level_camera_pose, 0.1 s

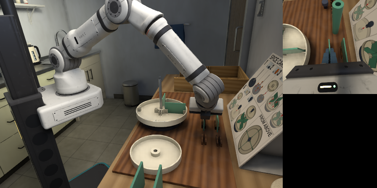R 226 374 631, 19 78 60, 96 0 -29, 3. Base. Camera 428, -3 38 93, 100 8 0
R556593408519578560596500471003 B500500500

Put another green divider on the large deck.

R556591408519578560596500471000
